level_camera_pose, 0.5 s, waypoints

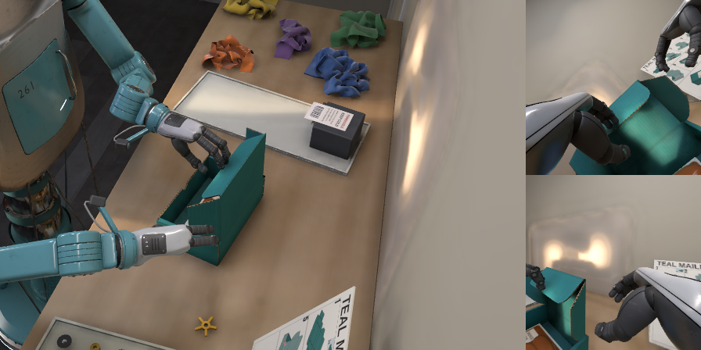R -72 835 643, 39 67 63, 92 -35 -19, 51, tips 15 14 124, 21 79 126, 4 80 125. L -50 848 840, 60 75 -27, -68 66 31, 42, tips 15 -18 124, 21 -74 125, 4 -76 125. Base. Camera 1883, 5 72 69, 100 -7 0
R482709411539567563592465481051t500500500i500500500m500500500 L487712460560575473432566531042t500500500i500500500m500500500 B500500500

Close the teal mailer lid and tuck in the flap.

L484704473548580464429559537043t500500499i500499500m501501500
